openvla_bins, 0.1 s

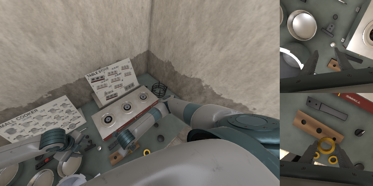R -65 385 651, 0 62 78, 60 -63 50, 59. L -345 349 577, 0 62 78, 37 -73 58, 56. Base. Camera 852, 0 -62 -78

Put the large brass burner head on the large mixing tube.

132 112 138 128 128 128 97 145 126 135 128 128 128 112 128 128 128
